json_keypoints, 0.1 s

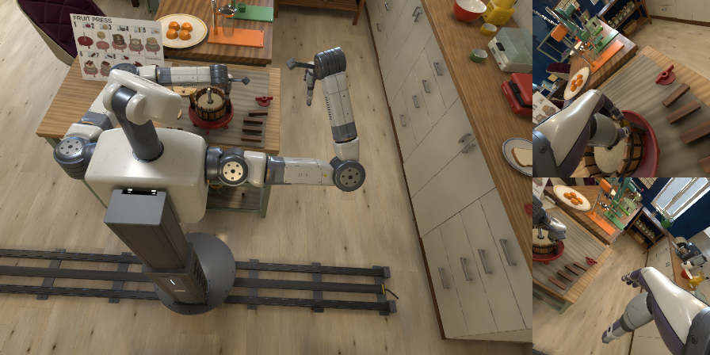R 375 -459 1286, 0 0 -100, 100 0 0, 96, tips 15 -12 123, 21 106 124, 4 106 125, -13 107 122, -28 104 102. L 583 -159 1032, 0 0 -100, -100 4 0, 3, tips 16 -34 125, 16 -58 126, 7 -44 65, -10 -42 57, -22 -41 52. Base. Camera -428 -269 2023, 51 -6 -86, 2 -100 8
{"right": {"points": [375.2, -459.1, 1405.9, 317.2, -459.2, 1285.9, 433.2, -459.0, 1285.9], "thumb": [14.9, -12.0, 123.1], "index": [21.1, 105.7, 124.2], "middle": [3.9, 106.3, 125.3], "ring": [-12.5, 106.7, 121.6], "little": [-28.1, 104.4, 102.2]}, "left": {"points": [582.4, -159.1, 1152.3, 571.3, -158.7, 1032.3, 593.8, -159.6, 1032.3], "thumb": [15.5, -33.6, 124.8], "index": [15.7, -58.2, 126.2], "middle": [6.8, -44.1, 65.0], "ring": [-9.9, -42.3, 57.3], "little": [-21.7, -40.9, 52.5]}, "base": [0.0, 0.0, 0.000]}

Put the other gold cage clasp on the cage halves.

{"right": {"points": [374.9, -459.0, 1405.9, 316.9, -459.0, 1285.9, 432.9, -458.9, 1285.9]}, "left": {"points": [582.4, -159.1, 1146.4, 572.6, -158.7, 1026.4, 592.6, -159.5, 1026.4], "thumb": [16.9, -43.4, 122.0], "index": [17.7, -48.3, 123.0], "middle": [6.7, -44.0, 65.6], "ring": [-10.0, -41.6, 57.9], "little": [-21.3, -40.9, 52.5]}}
